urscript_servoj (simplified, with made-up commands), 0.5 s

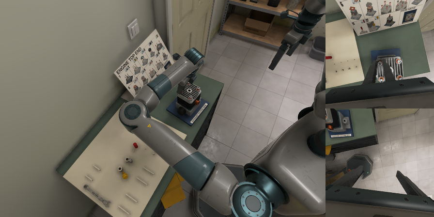R joints 159 -16 130 133 35 50 109, 354 -401 327, 0 0 -100, 0 -100 0, 128. L joints 93 16 -86 102 -99 97 100, 606 10 194, 21 6 -98, 27 -96 0, 22. Torso joints 743. Base. Camera 168 412 988, 44 -27 -86, -62 -78 -6
right: servoj([2.7741, -0.2770, 2.2652, 2.3236, 0.6100, 0.8784, 1.9060])
right: rq_move(0)
left: servoj([1.6201, 0.2798, -1.4981, 1.7732, -1.7277, 1.6885, 1.7477])
left: rq_move(211)
set_torso([0.743])
set_base([0.000, 0.000, 0.0000])

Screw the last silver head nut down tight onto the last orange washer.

left: servoj([1.5865, 0.2778, -1.4400, 1.6034, -1.5518, 1.7030, 1.5991])
set_base([0.000, 0.000, -0.0001])
